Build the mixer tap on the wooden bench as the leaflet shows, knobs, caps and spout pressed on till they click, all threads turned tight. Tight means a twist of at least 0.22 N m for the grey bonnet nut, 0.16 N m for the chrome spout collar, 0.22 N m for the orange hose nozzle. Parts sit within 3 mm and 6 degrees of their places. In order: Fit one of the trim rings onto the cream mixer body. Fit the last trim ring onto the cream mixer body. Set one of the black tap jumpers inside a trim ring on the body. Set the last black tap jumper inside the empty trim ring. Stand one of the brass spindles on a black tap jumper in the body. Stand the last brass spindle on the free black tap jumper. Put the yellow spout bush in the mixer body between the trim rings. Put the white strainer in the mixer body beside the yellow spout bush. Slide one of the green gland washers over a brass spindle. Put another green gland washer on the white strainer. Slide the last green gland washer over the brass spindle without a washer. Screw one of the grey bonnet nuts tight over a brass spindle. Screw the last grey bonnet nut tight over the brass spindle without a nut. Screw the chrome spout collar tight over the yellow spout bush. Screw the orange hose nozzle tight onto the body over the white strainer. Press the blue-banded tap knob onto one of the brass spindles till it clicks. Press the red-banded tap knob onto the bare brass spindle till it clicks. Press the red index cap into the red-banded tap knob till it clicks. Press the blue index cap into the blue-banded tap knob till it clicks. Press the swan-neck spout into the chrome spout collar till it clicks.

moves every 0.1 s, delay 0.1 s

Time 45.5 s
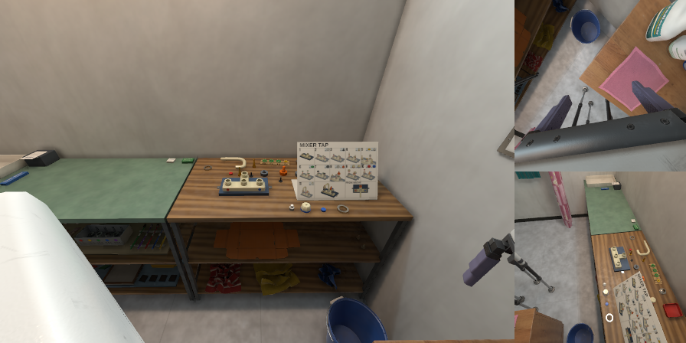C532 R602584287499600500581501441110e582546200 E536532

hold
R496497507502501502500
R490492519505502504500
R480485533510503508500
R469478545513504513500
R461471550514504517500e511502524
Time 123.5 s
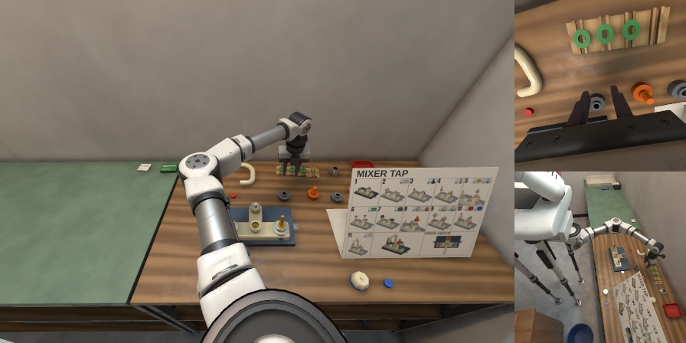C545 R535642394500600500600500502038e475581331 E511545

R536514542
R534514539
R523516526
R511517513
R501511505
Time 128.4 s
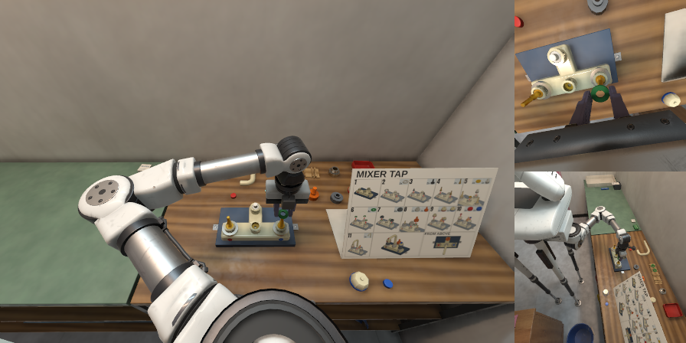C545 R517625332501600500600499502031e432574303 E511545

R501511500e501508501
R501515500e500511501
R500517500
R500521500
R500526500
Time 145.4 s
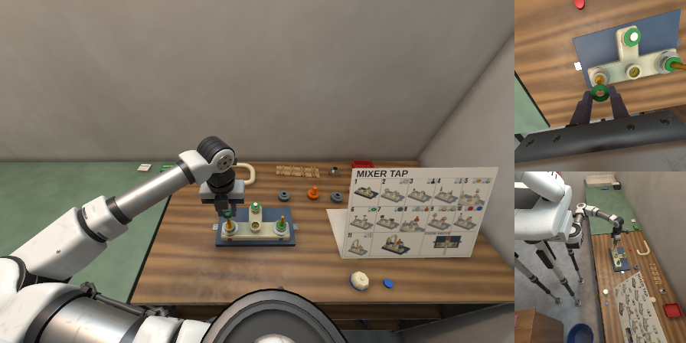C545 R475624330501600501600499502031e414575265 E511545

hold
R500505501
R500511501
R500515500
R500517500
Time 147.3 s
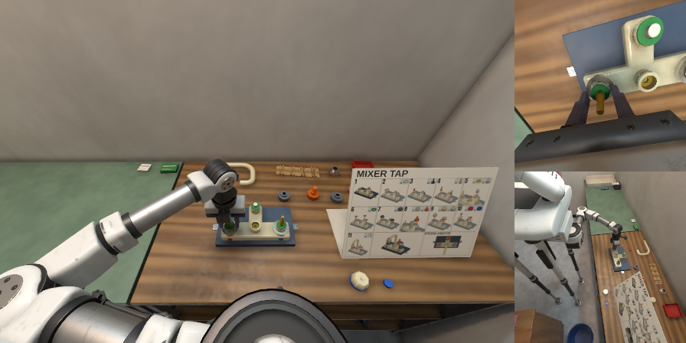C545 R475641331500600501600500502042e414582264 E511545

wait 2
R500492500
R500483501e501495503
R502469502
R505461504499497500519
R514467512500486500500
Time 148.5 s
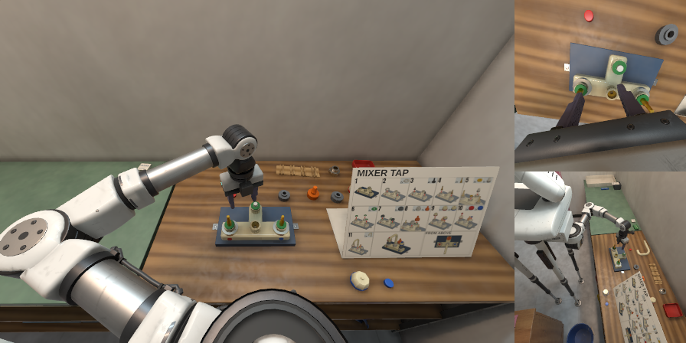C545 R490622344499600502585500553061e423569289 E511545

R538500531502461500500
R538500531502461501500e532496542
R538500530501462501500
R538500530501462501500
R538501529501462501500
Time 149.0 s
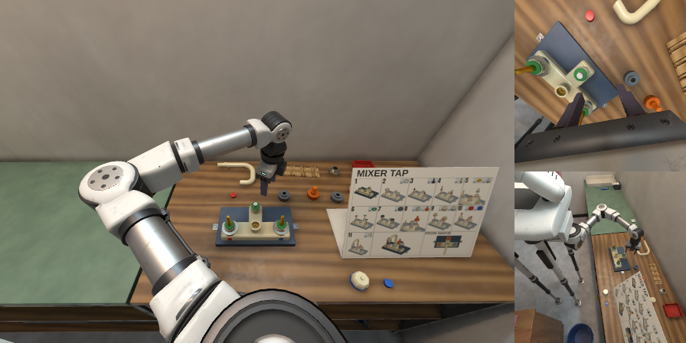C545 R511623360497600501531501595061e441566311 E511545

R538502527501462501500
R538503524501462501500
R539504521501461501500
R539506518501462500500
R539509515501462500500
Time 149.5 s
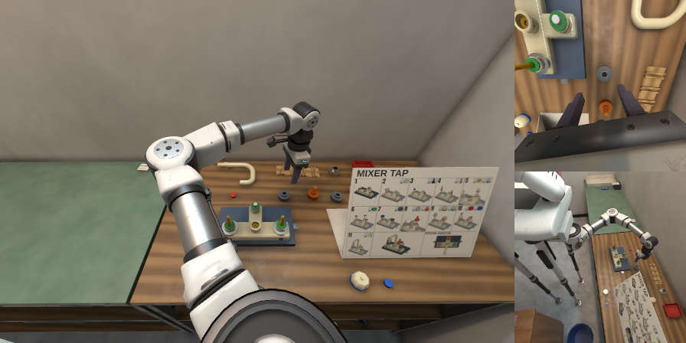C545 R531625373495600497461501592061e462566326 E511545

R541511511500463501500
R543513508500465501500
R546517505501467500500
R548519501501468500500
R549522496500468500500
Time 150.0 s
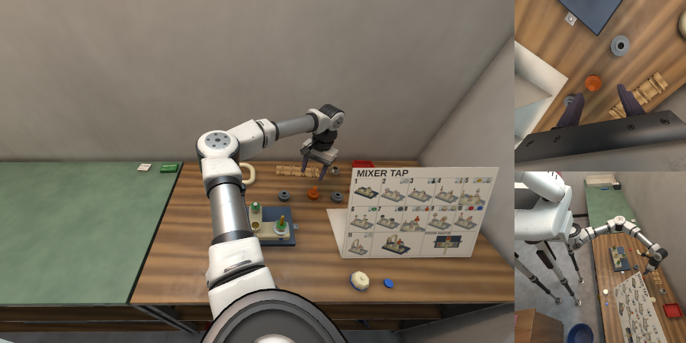C545 R554632378497600494414500550061e483569333 E511545

R548524493500469500500
R545525490500471500500
R539525488500474499500e527517503
R525522491501484499500e516515501
R511518496501493500500e507513500
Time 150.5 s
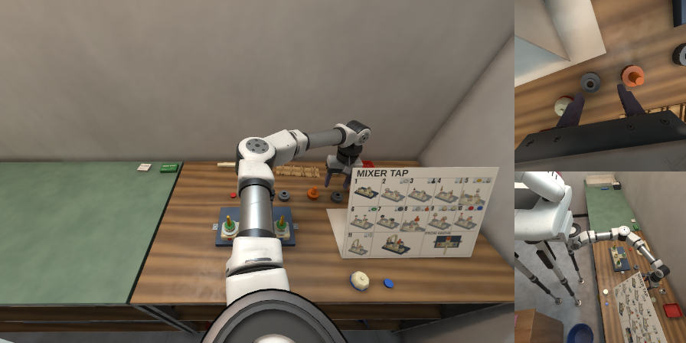C545 R577645374500600492400500501061e499577336 E511545

R503510499e503505500
R500504500
hold
hold
hold
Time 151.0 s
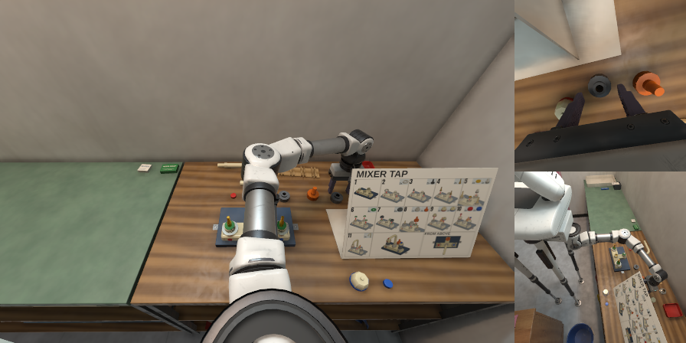C544 R579649373500600492400500498061e500579336 E511545

hold
hold
R500499501
hold
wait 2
R500505498
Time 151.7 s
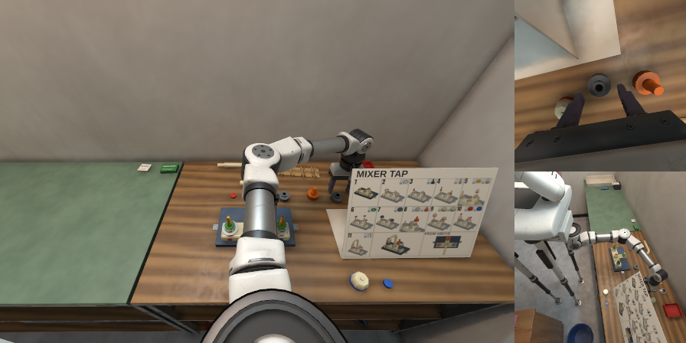C545 R579649374500600492400500498061e500579336 E511545

R501511497
R501518498
R500520499
R500518500
R500512500
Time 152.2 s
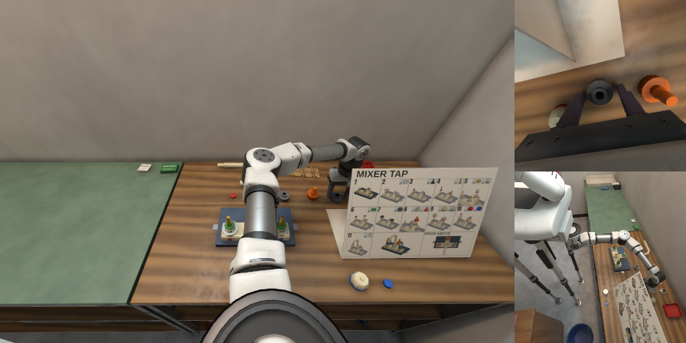C545 R579656373500600492400500498061e501582336 E511545

R500506500
hold
hold
R500500500499500499460
R500500500499500499460
R500500500500500500460
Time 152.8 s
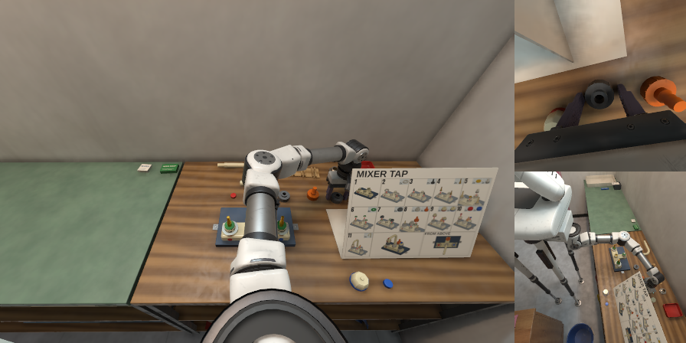C545 R579659373501600492400501498061e501584335 E511545

hold
R500500500500500500460
R500500500500500500490
R500500500500500500490
R500500500500500500490
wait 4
R500492500
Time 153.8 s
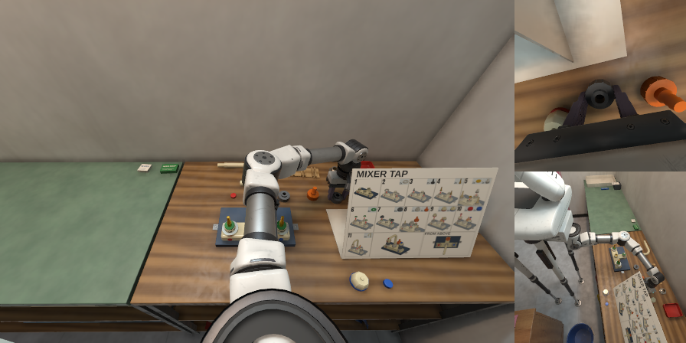C545 R579659373501600492400501498046e501584335 E511545

R498483501500501500500
R488472504500503500500
R477464507500506500500
R468461508500508500500
R463462507500510501500
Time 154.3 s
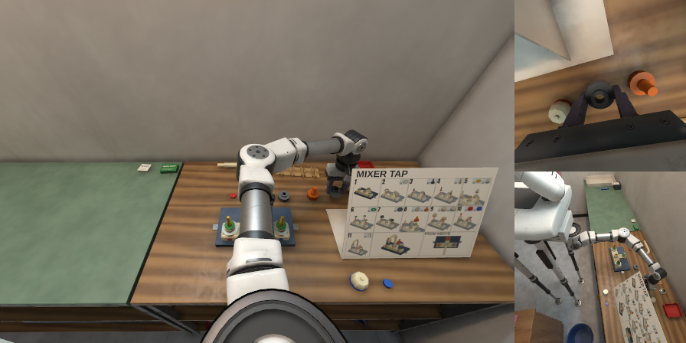C545 R572646375501600492400501504046e493576335 E511545

R460465502499511501500
R459467496499511500500
R461472490499512500500
R463477486500514501500
R467482482499516501500
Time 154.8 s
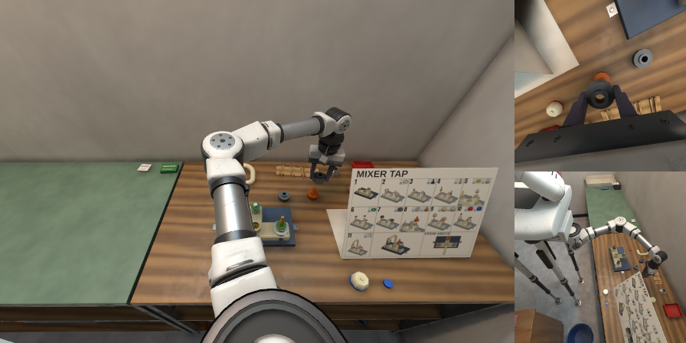C545 R552629373499600492403501525046e474567331 E511545

R469485478499517500500
R471489474499518500500e467497485
R471492471500519500500e468499484
R472495467499519501500
R472496463499519501500
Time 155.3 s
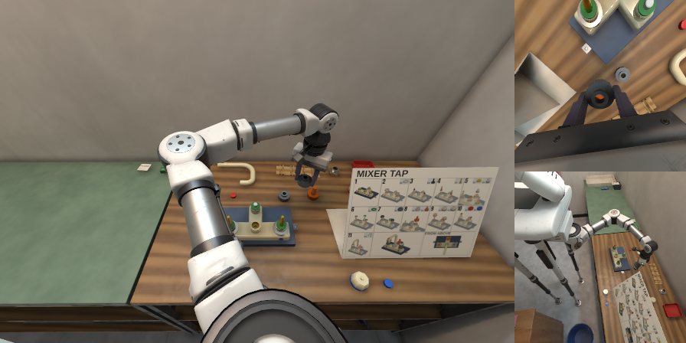C545 R535622360496600494417500555046e456564322 E511545

R473498460499519500500
R473499459499518500500
R473500458499518500500
R475501461500517500500
R482504471500512500500
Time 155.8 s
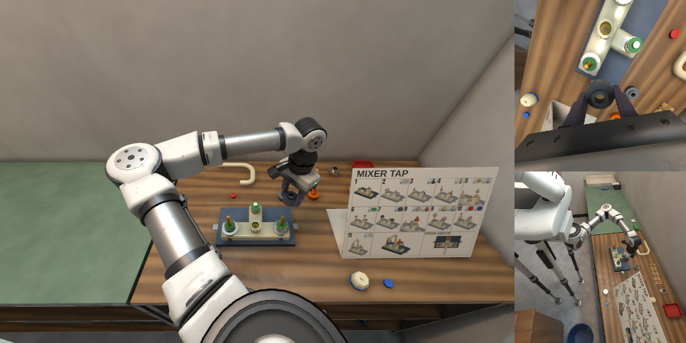C545 R521621338494600496440500580046e439563309 E511545

R490507483499507500500
R496506493
hold
hold
hold
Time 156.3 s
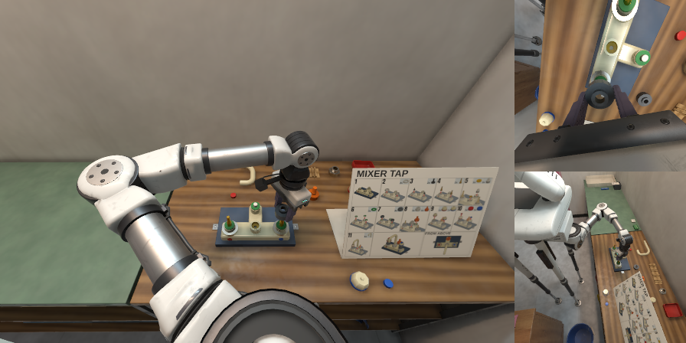C545 R517623332493600496448500585046e436564306 E511545

R501505500500501500500
R502509500
R502512500
R501513500e501509502
R500517500e499512501
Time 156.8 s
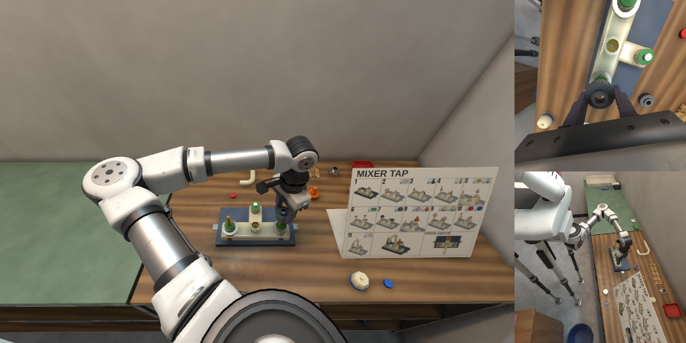C545 R518628332493600496448500586046e436567307 E511545

R500520500
R500523500
R500523500
R500520500
R500515500
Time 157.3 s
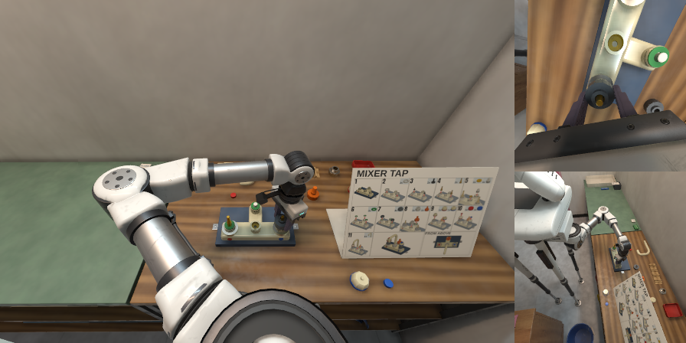C545 R518639332493600496448500586046e437573307 E511545

R500508500
hold
R500502500
hold
R500502500500503500500
R500502500500522500500
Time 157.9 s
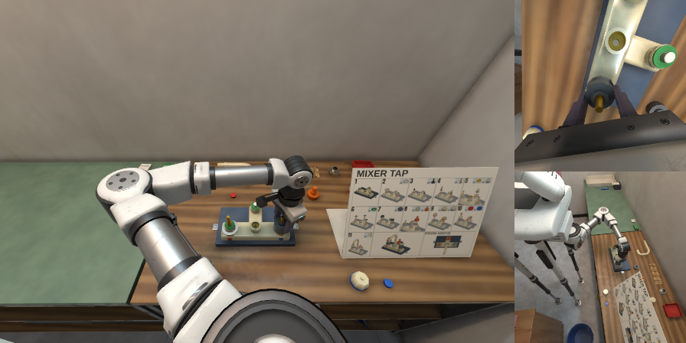C544 R518641332493600496449500586046e437574308 E511545

R500502500500542501500
R500502500500552501500
R500502500500554500500e498498498
R499502500500555500500
R499502500500555500500
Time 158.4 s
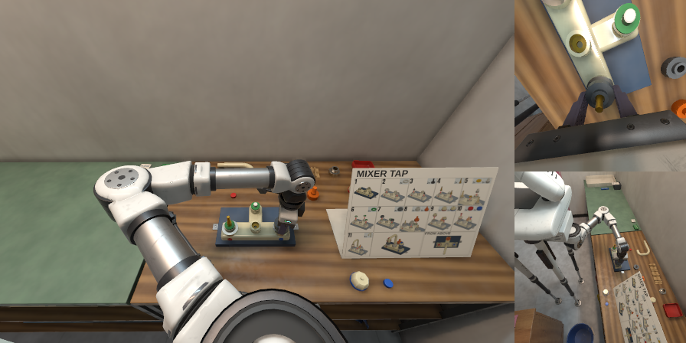C544 R518641332492600503534499594046e436572307 E511545

R499502500500554501500
R499502500500554501500e493498493
R499502500500555500500
R499502500500555500500
R499502500500555501500
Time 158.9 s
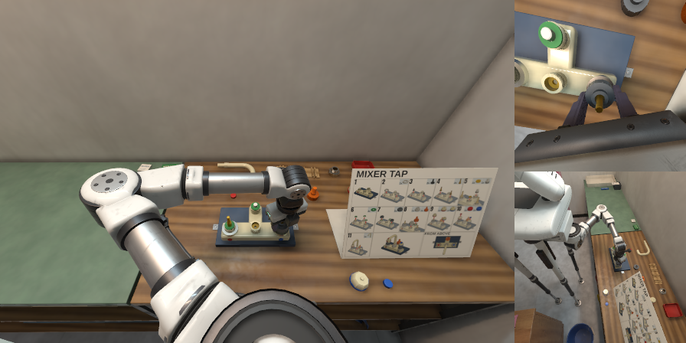C544 R518641332499600509597499523046e433570303 E511545

R499502500500554501500e493498491
R499502501500554501500
R499502501500555501500
R499502501500555501500e496501495
R499502501500551501510
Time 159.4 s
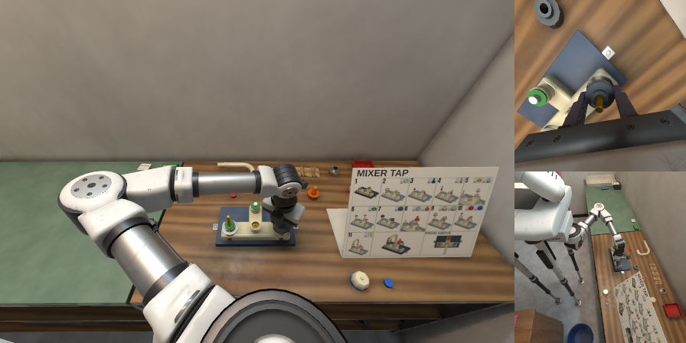C544 R518641332507599507573500431046e430568299 E511545

R500502501500532501500
R500502501500513501500
hold
hold
hold
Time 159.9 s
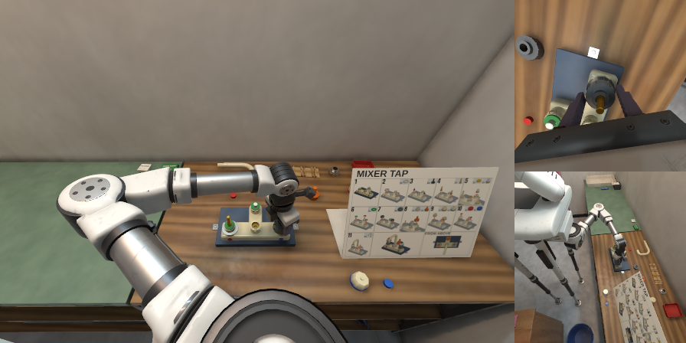C545 R518642332508600505550500413056e429569299 E511545

hold
hold
hold
R500500500500477500500
R500500500500454500500
R500500500500444500500
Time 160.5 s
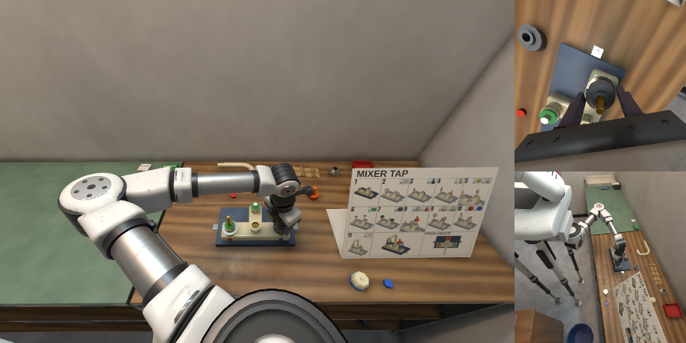C545 R518641332506600507575500433056e430568300 E511545

R500500499499444500500e506502507
R500500499499444500500
R500500500499443500500
R500500501499443500500e505505508
R501500500500444500500
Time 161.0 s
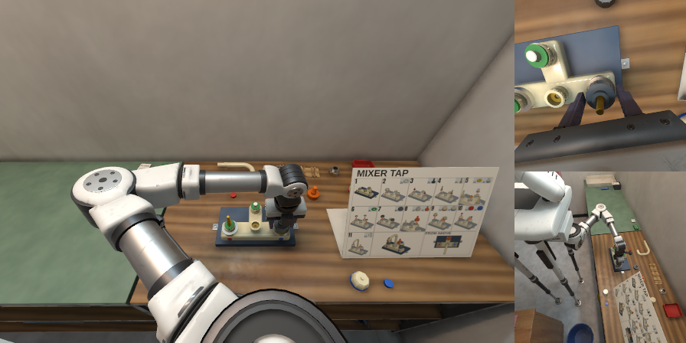C545 R517641332498600507595500530056e433569304 E511545

R501500500500444499500
R501500500500443499500
R501500500500443499500
R500500500500444499500
R500500501500444498500e501508500
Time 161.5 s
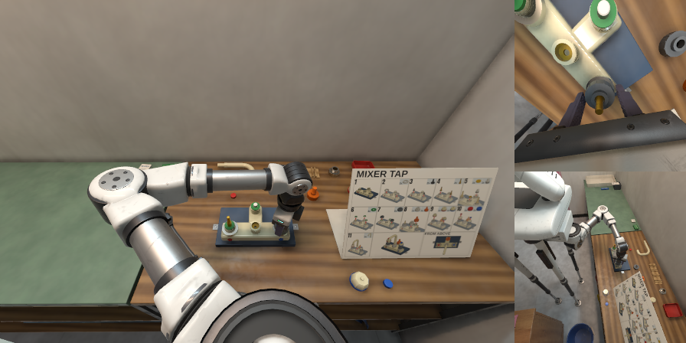C545 R518642332495600502523499597056e435572306 E511545

R500500501500444498500
R500500500500444499500
R500500501501443499500
R501501500501443499500e498507498
R500500501501444499500
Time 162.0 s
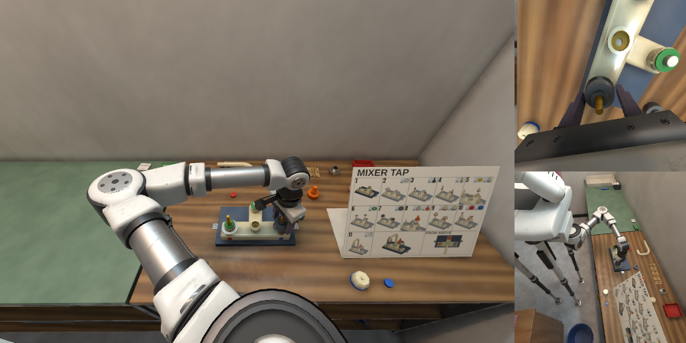C545 R518641332498600498428500569056e434573305 E511545

R500500501501444499500
R500500500501444499500
R499500500501444500500e497506497
R499500500501444500500
R499500500501443500500
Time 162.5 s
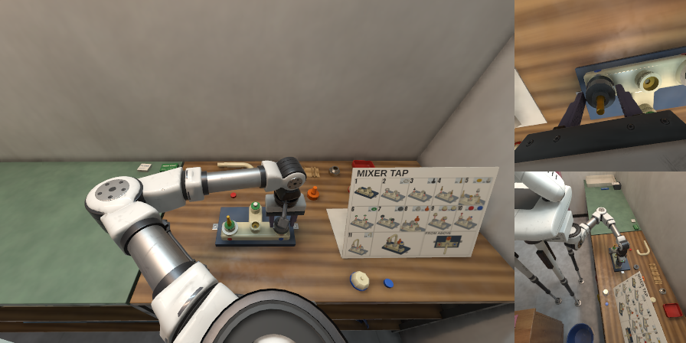C545 R518641332501600499403501474056e433577303 E511545

R499500500501443500500
R500500500501444500500
R500500499501444501460
R500500499500444501460
R500500499500448500460e500505500
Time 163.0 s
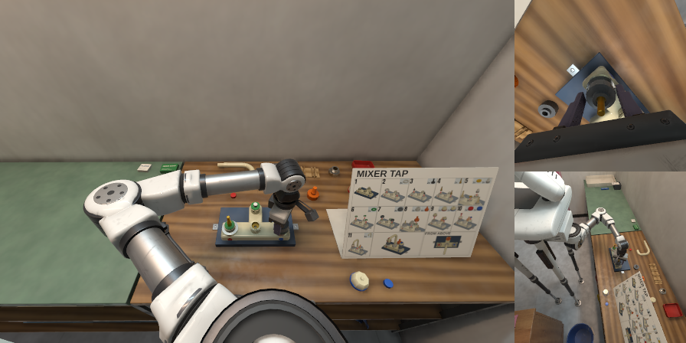C545 R517641332501600501473501404053e432577303 E511545

R500500499500466500460
R500500500500487500490
R500500500501498500490
R500500500500504500490
R500500500500523500500
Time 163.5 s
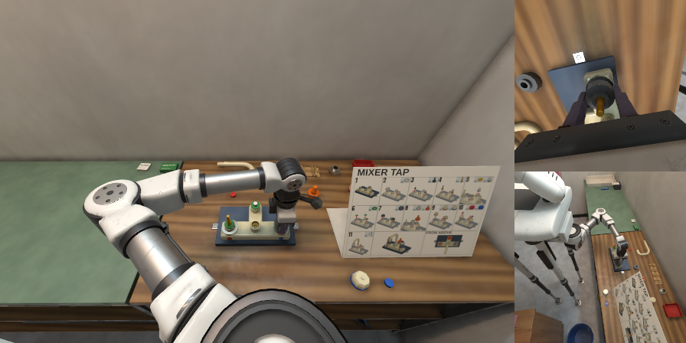C545 R517640332501600500501500400046e432577303 E511545

R500501500500544500500
R500501500500555500500
R500501500500557500500
R500501500500557501500
R500500500500557501500
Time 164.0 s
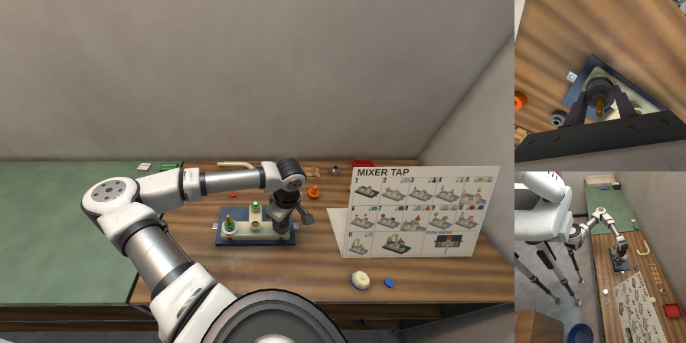C545 R518640332501600501420501439046e432574303 E511545

R500500500500557500500
R499500500500557501500e499501500
R499500500500557501500
R499500500500557501500
R499500500500557501500
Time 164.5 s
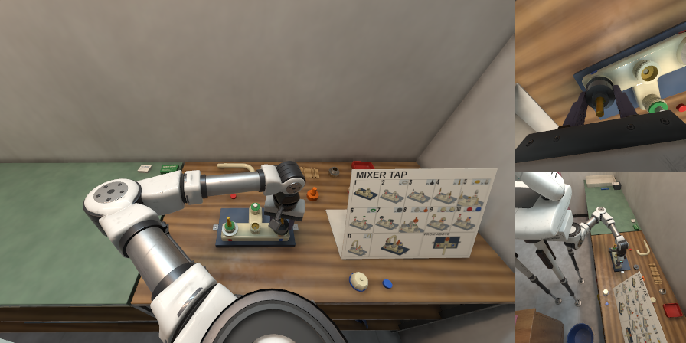C545 R518643332501600501408501538046e432576303 E511545

R499500500500557501500
R499500500500557501500e502498501
R498500500500557501500
R498500500500557501500
R498500500501557501500
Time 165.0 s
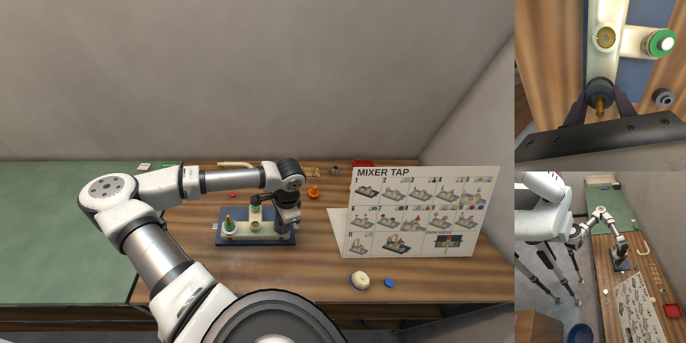C545 R518640332501600500487500599046e432572303 E511545

R498500500501557501500
R498500501501557501500
R498500501501557501500
R498500501501557501500
R498500501501557501500
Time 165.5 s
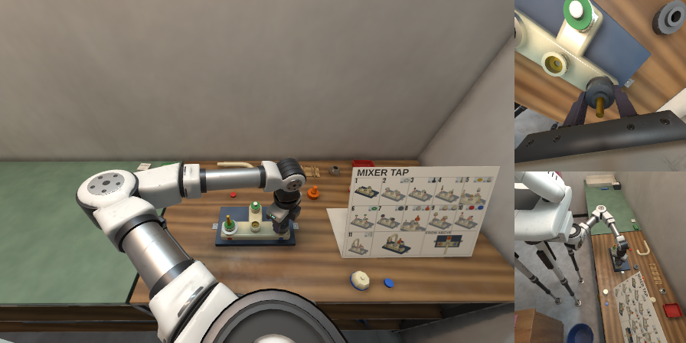C545 R518641332501600500579499561046e433570303 E511545

R499500501501557501500e501500501
R499500501501556500500
R499500501501556500500
R499500501500557501500
R499500501500557501500
